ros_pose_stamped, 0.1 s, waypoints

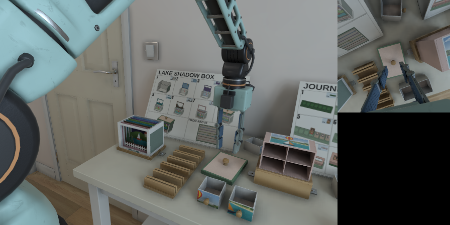R 599 -110 92, 0 -1 -100, -15 -99 1, 42. Base. Camera -20 -228 400, 83 45 -33, 47 -88 1
pose: {position: {x: 0.5987, y: -0.1096, z: 0.0916}, orientation: {x: 0.997, y: -0.073, z: -0.002, w: 0.005}}
gripper: {position: 0.0420}
base: {forward: 0.0000, left: 0.0000, turn_left: 0.000}

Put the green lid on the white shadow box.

pose: {position: {x: 0.6015, y: -0.1101, z: 0.0610}, orientation: {x: 0.997, y: -0.073, z: -0.001, w: 0.005}}
base: {forward: 0.0002, left: 0.0003, turn_left: 0.000}
